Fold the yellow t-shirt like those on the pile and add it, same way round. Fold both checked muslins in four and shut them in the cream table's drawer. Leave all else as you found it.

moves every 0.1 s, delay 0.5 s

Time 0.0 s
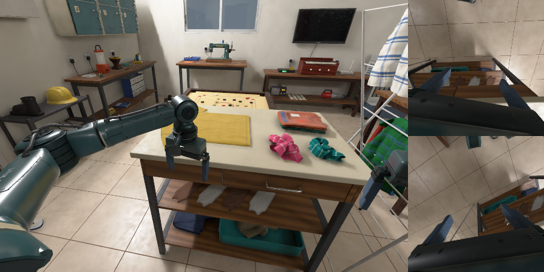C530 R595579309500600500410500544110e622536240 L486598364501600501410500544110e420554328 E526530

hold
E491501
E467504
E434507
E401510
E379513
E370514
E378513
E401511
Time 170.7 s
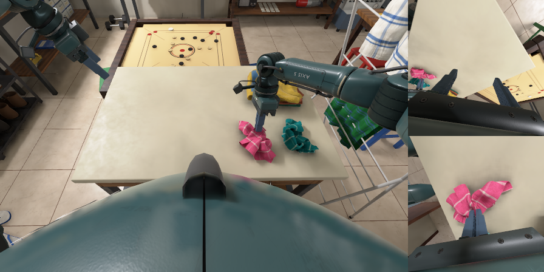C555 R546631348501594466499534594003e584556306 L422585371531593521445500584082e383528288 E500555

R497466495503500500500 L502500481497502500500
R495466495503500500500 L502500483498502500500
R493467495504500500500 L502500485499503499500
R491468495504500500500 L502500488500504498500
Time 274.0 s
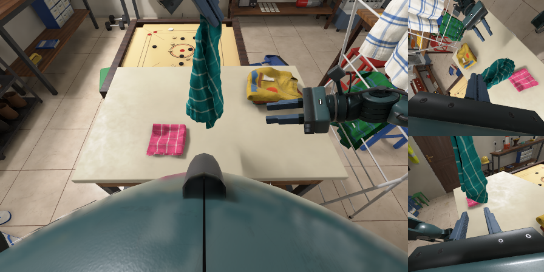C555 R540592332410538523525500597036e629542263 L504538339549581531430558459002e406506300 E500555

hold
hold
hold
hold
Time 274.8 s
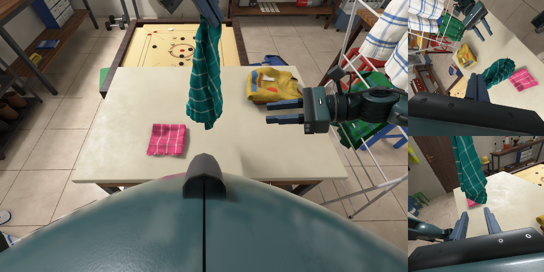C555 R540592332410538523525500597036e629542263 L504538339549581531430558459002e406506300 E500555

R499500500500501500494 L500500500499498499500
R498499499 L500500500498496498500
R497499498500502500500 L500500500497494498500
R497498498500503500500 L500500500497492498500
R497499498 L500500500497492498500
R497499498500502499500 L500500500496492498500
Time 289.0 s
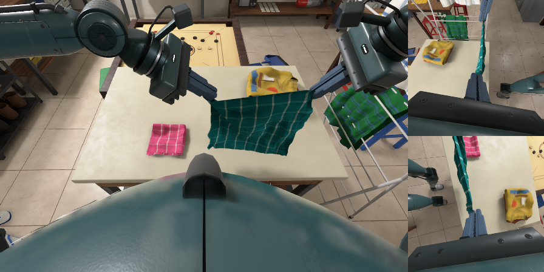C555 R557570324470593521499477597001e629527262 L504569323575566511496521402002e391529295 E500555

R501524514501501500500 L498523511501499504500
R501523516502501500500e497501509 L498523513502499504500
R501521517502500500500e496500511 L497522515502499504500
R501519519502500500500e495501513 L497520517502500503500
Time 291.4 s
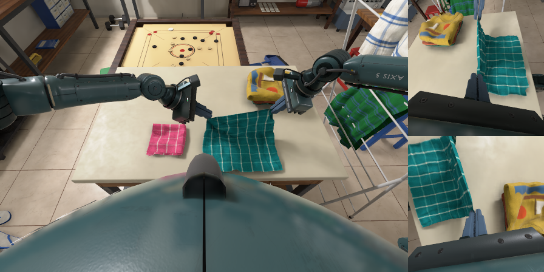C555 R557618359472593522498476597001e611540291 L503617355571568518495530405002e408557303 E500555

R502514517 L498512517
R502510511 L498508512500500502500
R501506505 L498504507
R502502502
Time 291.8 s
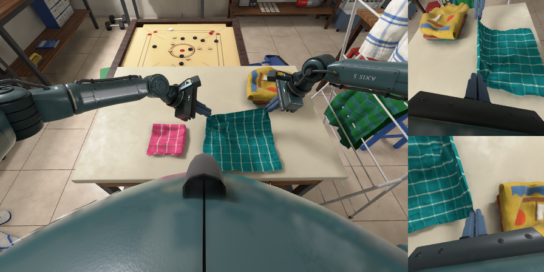C555 R557626368472593522498476597001e604546297 L503625364570570518495530405002e416562305 E500555

R502501501
hold
hold
R502497497501500500500 L497495497501500501500
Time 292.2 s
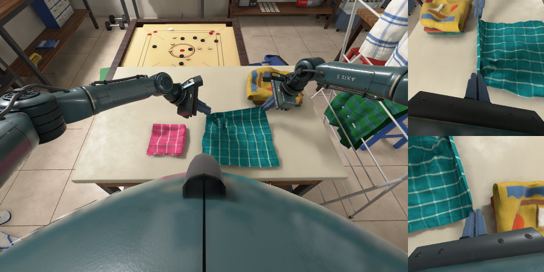C555 R557631374472593523498476597001e599549299 L503629370567571519495530405002e421565305 E500555

R502493493502500500500 L497491494502501502500
R502488489503500501500 L498486491503501502500e486484502
R502485487503500501500 L498484488503501502500e484481502
R503486484503500501500 L498485485504502502500e483482500
R503489483503500501500 L498488483504502502500e485484499
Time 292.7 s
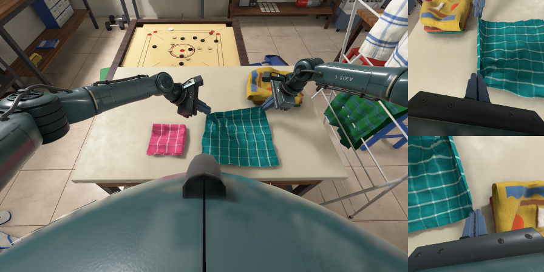C555 R556631374472593523498476597001e600549299 L503629370567572519495530405002e420564305 E500555

R503493481504500501500 L498491481504502502500e486483499
R503495479504500501500 L498494480504502502500
R503497478504500502500 L498496479504502502500
R502498479504500502500 L498497479505502503500
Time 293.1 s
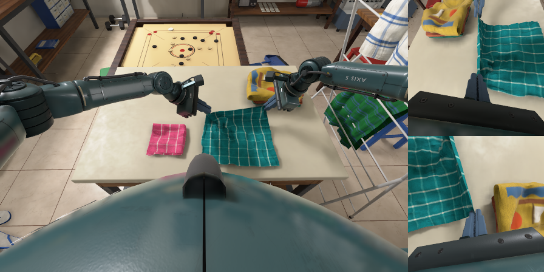C555 R556625369471592527498471596001e607544294 L503623365566572521493535406002e414557306 E500555

R503501478503500501500e513495484 L498500479505501503500
R503504478503500501500 L498503479504501502500
R503505479503500501500 L498505478503502502500
R503506478503500501500 L498505478504502503500
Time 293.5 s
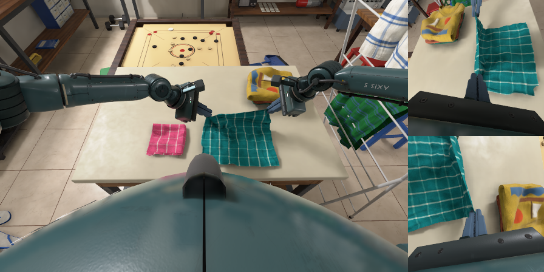C555 R557622361469590532498466594001e615542287 L503620357566571524489540409002e409551305 E500555

R503507479504500501500 L498505480504501503500
R503508479504500501500 L498507480504501503500e490522488
R503509479504499501500 L498509481505501503500e490527485
R502510480503499501500 L498510482505501502500e491528483
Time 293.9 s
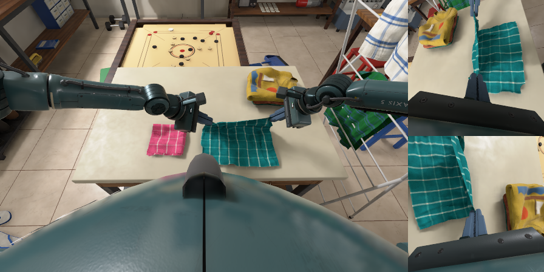C555 R557623351467587536499461592001e620541280 L504621347565571527486546412002e406550304 E500555

R502511480503500501500 L497510482505501502500e493527483
R503511480504500501500 L498510482505502503500e494525483
R503512481504500501500 L498511483505502503500e496525482
R503512482504500501500 L498512484505501503500e497524481
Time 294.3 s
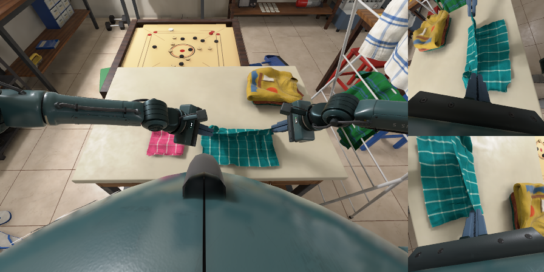C555 R557625342466584541499456590001e624543273 L504623338564571530482551416002e402560299 E500555

R503511485503500501500 L498510487504501503500e498519484
R503508490502500501500 L498507491e499513489
R502504495
R502502498
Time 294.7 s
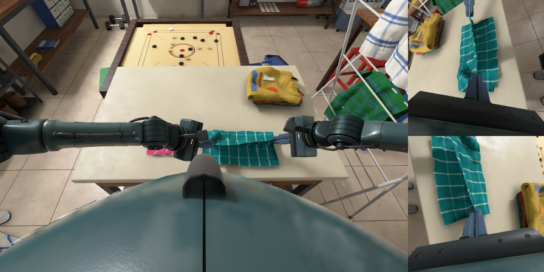C555 R558630334464581546498450587001e626546267 L505627329563570533479557421002e399571291 E500555

L497501501
hold
hold
R503502498 L497502500501500501500
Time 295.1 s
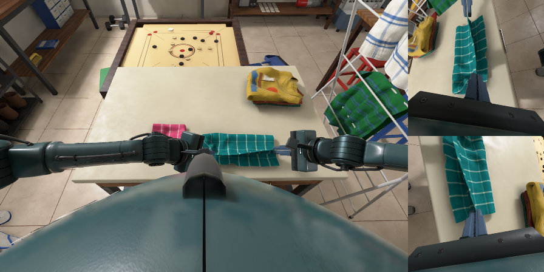C555 R558633328462579549499447585001e627548263 L505631324563570535476560423002e399577286 E500555

R503504496 L497503498e499506493
R503505493501500500500 L498504495501500502500e500510491
R503505491 L498504494e500509491
R503505491501500500500 L498505494502500502500e499507492
R503506492501500500500 L497505494e499505494
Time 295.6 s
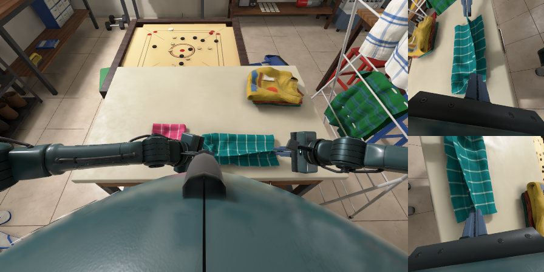C555 R558633328462579549499447585001e628548263 L505631324563569535476560424002e399578286 E500555

R503507491501500500500 L498505493502500502500e499506493
R503506492 L498505494e500508491
R503504493501501500500 L498504495e500507491
R503503495e501504492 L497503498e499506493
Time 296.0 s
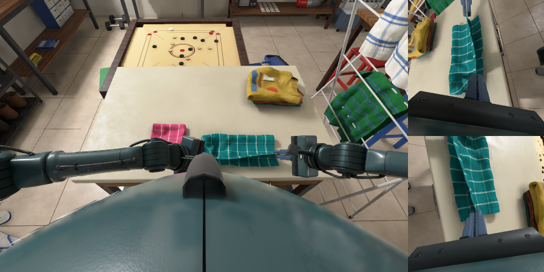C555 R558635325462578550499446584001e628549261 L505633321562569536475561425002e399582282 E500555

R503503497 L497502499e499503496
hold
hold
hold
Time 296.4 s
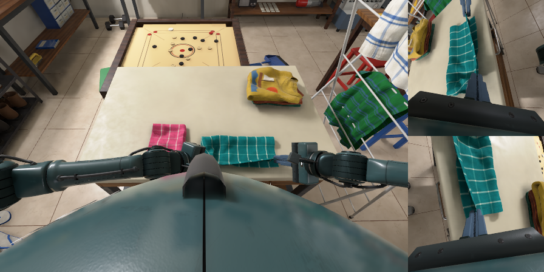C555 R558637322462577551499444583001e628551258 L505635318562569537474562426002e399585278 E500555

R503498503 L497497506
R503494507499500499500 L497494510
R503491510498500499500e500498501 L497490514499499501500
R503489513e500497502 L497488518498499501500
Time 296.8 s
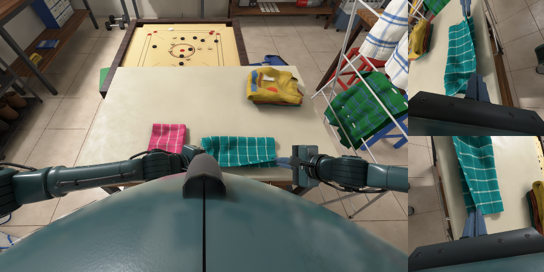C555 R558637321462577551499444583001e629552257 L505635317562569537474562426002e399586277 E500555

R503488514498501499500 L497487519498499500500
R503487515 L497487519498498500500
R502488516498500499500 L497488520498498501500
R502490517497500499500 L497489520498499501500
